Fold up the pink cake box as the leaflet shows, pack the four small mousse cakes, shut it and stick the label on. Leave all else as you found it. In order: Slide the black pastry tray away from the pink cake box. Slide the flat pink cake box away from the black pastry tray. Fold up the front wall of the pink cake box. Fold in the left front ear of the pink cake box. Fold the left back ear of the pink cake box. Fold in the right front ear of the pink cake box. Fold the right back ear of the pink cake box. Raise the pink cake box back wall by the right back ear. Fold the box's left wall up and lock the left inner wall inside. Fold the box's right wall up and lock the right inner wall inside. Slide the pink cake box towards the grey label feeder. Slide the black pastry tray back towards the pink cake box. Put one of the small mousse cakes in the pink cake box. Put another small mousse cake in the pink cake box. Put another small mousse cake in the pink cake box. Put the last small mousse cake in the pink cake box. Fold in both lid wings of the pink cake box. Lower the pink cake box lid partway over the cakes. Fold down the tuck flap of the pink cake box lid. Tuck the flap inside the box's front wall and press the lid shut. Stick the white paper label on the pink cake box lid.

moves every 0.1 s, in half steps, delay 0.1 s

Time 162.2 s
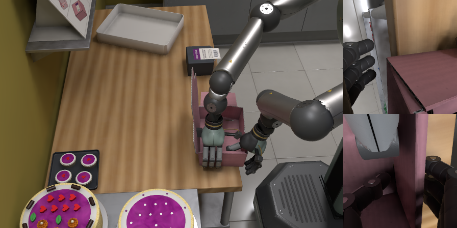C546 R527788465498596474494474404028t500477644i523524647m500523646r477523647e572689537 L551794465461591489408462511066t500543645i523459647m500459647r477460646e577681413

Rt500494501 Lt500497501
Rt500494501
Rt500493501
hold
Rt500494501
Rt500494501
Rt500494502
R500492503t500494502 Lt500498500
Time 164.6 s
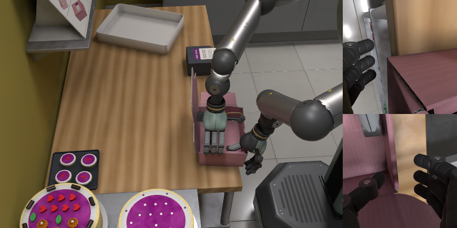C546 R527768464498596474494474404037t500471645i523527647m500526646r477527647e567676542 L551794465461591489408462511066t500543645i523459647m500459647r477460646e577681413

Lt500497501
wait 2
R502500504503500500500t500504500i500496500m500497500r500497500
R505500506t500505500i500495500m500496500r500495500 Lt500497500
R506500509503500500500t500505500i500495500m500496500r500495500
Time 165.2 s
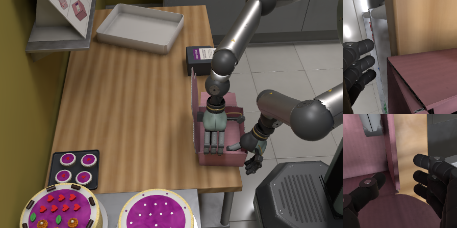C546 R527768465498597475494475403034t500473645i523525647m500525646r477525647e568677542 L551794465461591489408462511066t500543645i523459647m500459647r477460646e577681413

R506500512503500500500t500505500i500495500m500496500r500495500
R506500512503500500500t500505500i500495500m500496500r500495500
R505502514503500500500t500505500m500496500r500496500
R507504515504500501500t500503499i500499500m500499500r500499500
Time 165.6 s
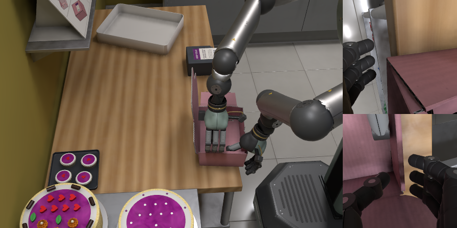C546 R529768467498597477494477403025t500478645i523520647m500520646r477520647e567676543 L551794465461591489408462511066t500543645i523459647m500459647r477460646e577681413

R508504516t500509497i500496499m500496499r500496499
R505500511t500501500i500499500m500498500r500499500
R501500506501500498500t500503500i500498500r500498500
Rt500497502i500501501m500500501r500501501
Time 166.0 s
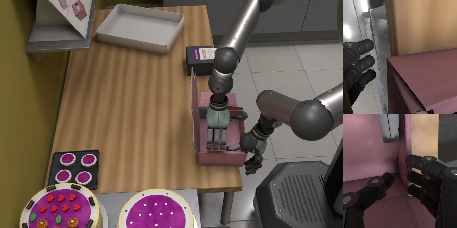C546 R530769469498598479494478403016t500483644i523517646m500517646r477517646e566676545 L551794465461591489408462511066t500543645i523459647m500459647r477460646e577681413

Rt500498501i500501500
hold
R500506503
R500514503500502500500
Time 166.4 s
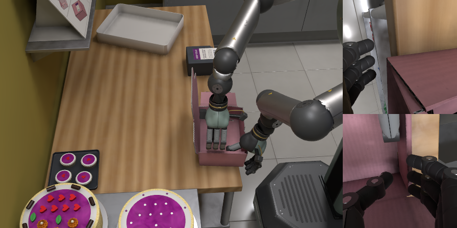C546 R530769469499598479494479402018t500482645i523517646m500517647r477517647e567676545 L551794465461591489408462511066t500543645i523459647m500459647r477460646e577681413

R500518503
R499516502500502500500 Lt500497501
R499508502
Rr500501500
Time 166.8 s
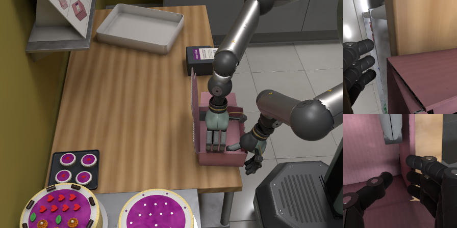C546 R530772470498598479493479403017t500481645i523516646m500516646r477516647e567678545 L551794465461591489408462511066t500543645i523459647m500459647r477460646e577681413

R500506500i500501501m500501500
Rm500502500
hold
R500510500m500502501
R500514500i500502502m500502501
R502518501i500503502r500502501
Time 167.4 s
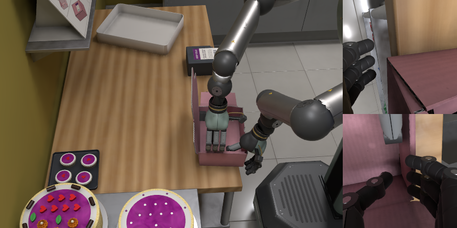C546 R530772470498598479493479403017t500481645i523516646m500516646r477516646e567678545 L551794465461591489408462511066t500543645i523459647m500459647r477460646e577681413

R502522501m500503502
R500526500i500504502
R500530500r500503501 Lt500496501
R500534500i500505503m500504502
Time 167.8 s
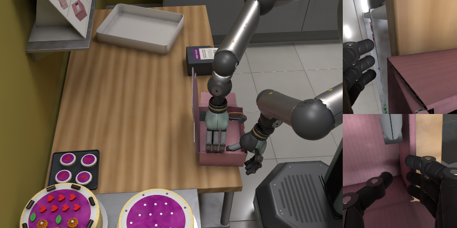C546 R530772470498597478493478403017t500481645i523515646m500516646r477516646e567679545 L551794465461591489408462511067t500543645i523459647m500459647r477460646e577681413

R502536501m500505502
R502536501i500506504r500504502
Ri500507504m500506503r500505502
hold
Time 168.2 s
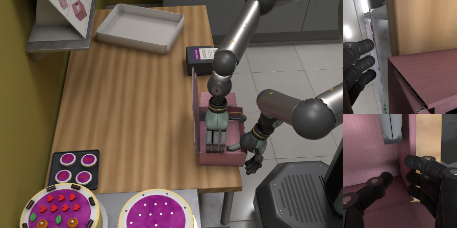C546 R530773470498597476493476403016t500481645i523515645m500515645r477516646e567679545 L552794465461591488408462510067t500544645i523459647m500459647r477460646e577681414

Ri500508504m500506503 Lt500495501
hold
Ri500509504m500507504r500505503
L498514499
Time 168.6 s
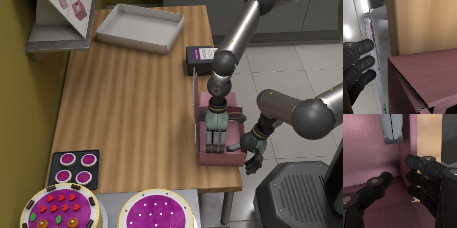C546 R530773470499597476493476403017t500481645i523515646m500516646r477516646e567680545 L552794465461591488408462510067t500544645i523459647m500459647r477460646e577681414

Ri500509504r500505503 L499504502
L499494509501500491500t500494501
R502528497 L497496525515502493500
Rr500501500 L499500542529504494500
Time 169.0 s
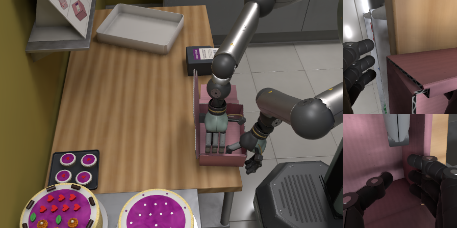C546 R529776470499598478493478403021t500481645i523519648m500520649r477520648e567681545 L551792465462592488408463510066t500542646i523459647m500459647r477460646e577680414

Rm500502500r500499499 L506504554536504494500t500496500
Ri500504501 L508506557536504491500
Ri500505500m500502499r500499499 L508514547529506491500
R504500495i500506500r500499499 L505522534517506493500
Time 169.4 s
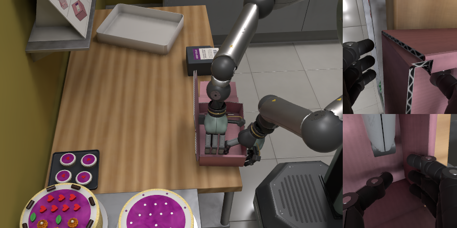C546 R529777470498598479493479403019t500481645i523517648m500518648r477519648e567681545 L550791474463592510407463501067t500544646i523459647m500459647r477460646e583681404

R505484494504500501500 L506528519509504494500
R505466494509498501500 L506530509e496514509
R503454502510498500500i500507501m500500499 L508528503t500494500e495512511
R501450516508500499500i500502500m500498499r500499500 Le493508510
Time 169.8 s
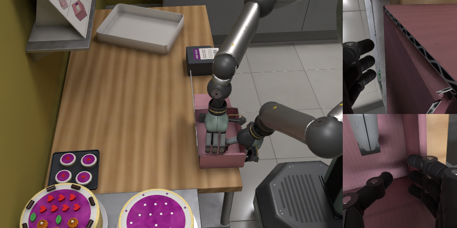C546 R529774470498598481493481402021t500481645i523518647m500520647r477518647e568678543 L550793478464591518407463499067t500544645i523459647m500459647r477459646e585684402

R499444539506500499500i500496499m500497499
R502444556i500495499m500498500 Lt500490500
R501462543
Lt500490500
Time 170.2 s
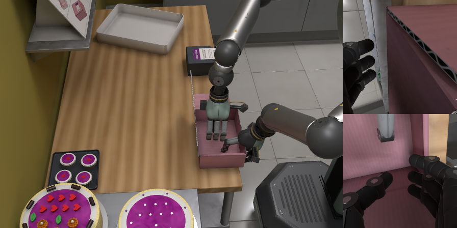C546 R530761477498599486494486401019t500481645i523520647m500518646r477517647e565671549 L551794478462591518408461499069t500545644i523459647m500459647r477459646e585684402

Lt500490501
Lt500489501
R504500505500496500500t500498500i500501500m500501500r500502500
R520494527501472506500t500495500i500504500m500505500r500505500e493482534 L512522504
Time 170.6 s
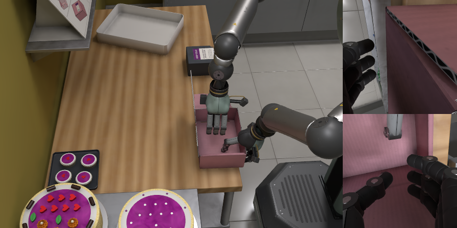C546 R530759478499599486494486401019t500481645i523518647m500517647r477517647e564670551 L551794478462591519408461499068t500545644i523459647m500459647r477459646e585684402

R536488546502444511500t500492500i500508500m500508500r500509500e487466562 L522522504t500488501
R547484558502432511500t500489500i500510500m500511500r500511500 L529522504t500487501
R551484562500432510500t500488500i500511500m500511500r500511500 L532520503t500484500
R554490569499434512500t500488500i500511500m500512500r500511500 L536518504t500482500
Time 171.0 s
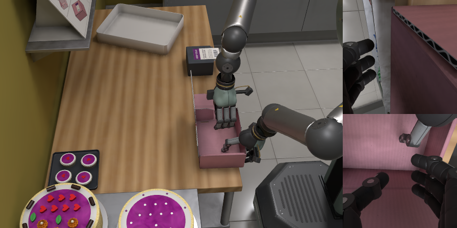C546 R535758485497599486522487403029t500476645i523523647m500523647r477523647e562664562 L552794478462591518408461499072t500548645i523459647m500459647r477459646e585685402

R552494575499436514500t500488500i500512500m500512500r500511500 L535518503t500479500
R549498585498438516500t500490500i500510500m500510500r500510500 L529518501t500478499
R546506593497442518500m500506500 Lt500476499
R543512601494444518500e524494616 Lt500475498
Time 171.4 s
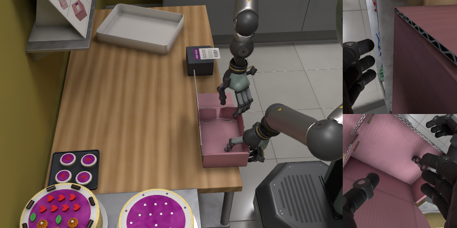C546 R548756503494598483571492430059t500461645i523538647m500538647r477538647e563659583 L556794479462591519408462499074t500550645i523459647m500459647r477459646e586685401

R541516607493446517500e536502630 Lt500474498
R539520613491448519500e552512639 Lt500473497
R540524618490448520500 Lt500472497
R538526619490448520500 Lt500471497
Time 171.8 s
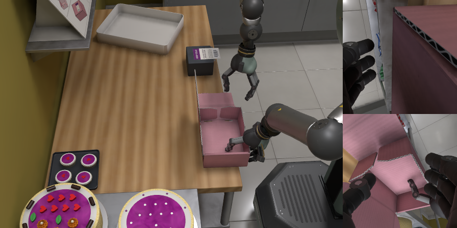C546 R556758522489596475592500460065t500458645i523541647m500541647r477541647e571659611 L556794479462591519408462499072t500549645i523459647m500459647r477459646e586685401

R534524613491450519500 Lt500471497
R520514571496468512500 Lt500471497
R506504522 Lt500471496
R500502497 Lt500471496
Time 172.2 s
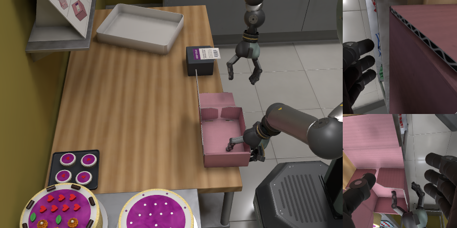C546 R564763547486592463599513496065t500458645i523541647m500541647r477541647e591665638 L556794479462591518408461499069t500545645i523459647m500459647r477459646e586685401

hold
R502504501497498500500
R511534523483490507500 L517524497
R518566543469482515500 L514524498
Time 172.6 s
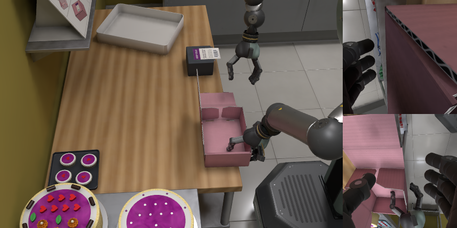C546 R564764547487592462599513497065t500458645i523541647m500541647r477541647e591666639 L555794479461590519408461499066t500543645i523459647m500459647r477459646e586685401

R519584558463478520500e612572567 L513524499
R515588561462476522500 L513524499
R512588555466476520500e560550523 L513526499
R508582543471480516500
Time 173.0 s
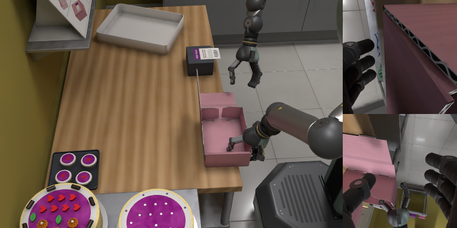C546 R567780557484577438596526507065t500458645i523541647m500541647r477541647e612679651 L555794479461590518408461499065t500542645i523459647m500459647r477459646e586685401

R504576522482488511500 L514526498
R499568504491496506500 Lt500477497
R495552486
R490536476 Lt500478497
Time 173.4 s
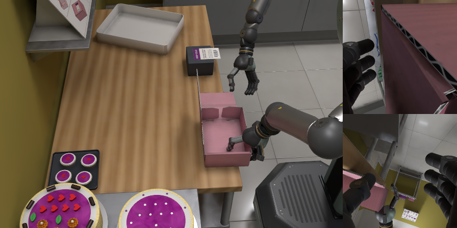C546 R568797563484565426593536512065t500458645i523541647m500541647r477541647e612689650 L555793479461590518408460499063t500540645i523459647m500459647r477459646e586685402

R485518469
R483500465 Lt500479498
R489478475
R497462483 Lt500480498
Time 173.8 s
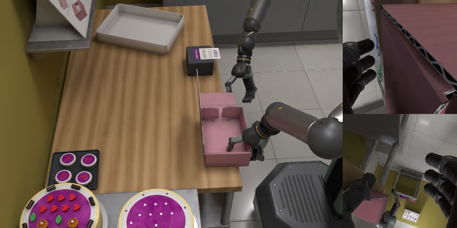C546 R565801557484565426593536512065t500458645i523541647m500541647r477541647e607693646 L555793479461590518408460499064t500540645i523459647m500459647r477459646e586685402

R500458483
R500464473t500499500 Lt500480498
R498468462 Lt500481498
R498472454503500500500e480492490 Lt500481499
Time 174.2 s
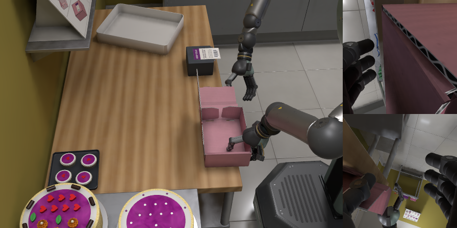C546 R565793553484565426593536511065t500458645i523541647m500541647r477541647e608690647 L555793479461590518408460499064t500541645i523459647m500459647r477459646e586685402

R501472451506502499500e475492487
R499470450508504499500 Lt500482499
R498468452514508498500
R495466452521510495500 Lt500482499
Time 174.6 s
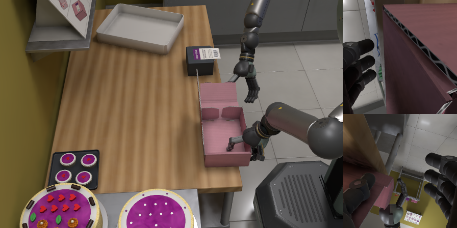C546 R564787543483568429593535511066t500457645i523541647m500541647r477541647e603689645 L555793479461590518408461499065t500541645i523459647m500459647r477459646e586685402

R494462451525514496500
R492460453528516496500 Lt500482499
R491458454532518496500
R488456455536520499500t500499500e403462412 Lt500483499
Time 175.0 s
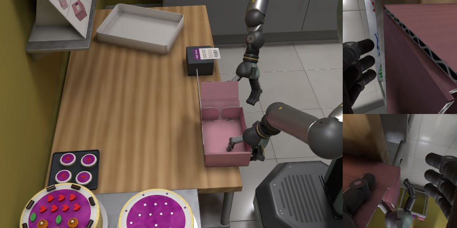C546 R563780533479580443595530507066t500458645i523541647m500541647r477541647e594686639 L555793479461590518408461499065t500542645i523459647m500459647r477459646e586685402

R487456456537522500500t500499499e394450381
R487456456539522501500e395444352
R489454457535520503500e413436343
R490456463532520503500e435432344
